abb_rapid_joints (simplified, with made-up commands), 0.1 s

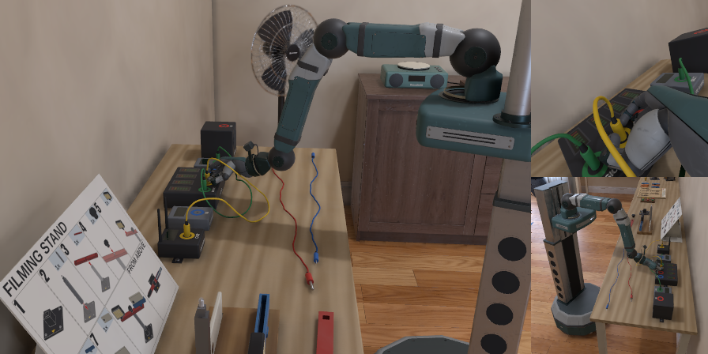R joints -9 81 84 -53 72, 731 150 57, 56 67 -48, 77 -64 0, 9, tips 21 30 105, 18 64 108, 7 45 64. Torso joints 737. Base. Camera -106 1453 698, 41 -83 -38, -90 -45 1
MoveAbsJ [-9.5,80.9,84.1,-52.7,72.0], v10, fine, tool0;
g_MoveTo 9.1;
Set_thumb [21.2,30.1,104.7];
Set_index [18.5,63.9,108.0];
Set_middle [6.7,44.5,64.1];
Set_torso [737.2];
Set_base [0.0,0.0,0.0];

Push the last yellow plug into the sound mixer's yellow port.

MoveAbsJ [-8.5,77.2,90.2,-55.0,72.0], v300, fine, tool0;
g_MoveTo 14.6;
Set_thumb [18.6,26.7,106.2];
Set_index [17.5,67.9,107.0];
Set_middle [6.7,44.5,70.1];
